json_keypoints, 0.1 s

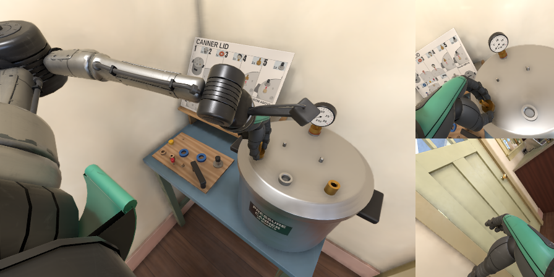R 365 -452 282, 96 22 -16, 23 -97 6, 96, tips 15 -12 123, 21 106 124, 4 106 125, -13 107 122, -28 104 102. L 409 156 284, 3 -13 -99, -98 -18 0, 21, tips 15 -30 124, 24 -66 125, 6 -65 125, -10 -41 62, -21 -40 56. Base. Head 38 38. Camera 122 53 603, 54 48 -69, 61 -79 -8
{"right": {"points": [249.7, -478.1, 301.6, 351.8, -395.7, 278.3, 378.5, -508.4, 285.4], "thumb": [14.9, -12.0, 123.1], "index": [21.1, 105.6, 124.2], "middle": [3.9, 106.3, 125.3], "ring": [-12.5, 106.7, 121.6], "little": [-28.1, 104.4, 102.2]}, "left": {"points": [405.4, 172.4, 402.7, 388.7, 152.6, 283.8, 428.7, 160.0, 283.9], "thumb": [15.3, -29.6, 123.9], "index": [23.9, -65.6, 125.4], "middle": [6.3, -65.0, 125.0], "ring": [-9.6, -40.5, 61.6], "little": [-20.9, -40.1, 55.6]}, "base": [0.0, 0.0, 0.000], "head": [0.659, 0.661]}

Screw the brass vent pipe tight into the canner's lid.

{"right": {"points": [249.4, -477.9, 301.9, 351.5, -395.5, 278.5, 378.2, -508.1, 285.7]}, "left": {"points": [412.6, 172.7, 402.5, 395.7, 159.4, 283.7, 421.3, 154.6, 283.5], "thumb": [17.3, -48.2, 118.2], "index": [22.8, -55.3, 123.1], "middle": [6.1, -56.2, 121.8], "ring": [-9.6, -40.6, 58.6], "little": [-20.9, -40.1, 53.6]}, "base": [0.1, 0.0, 0.000]}
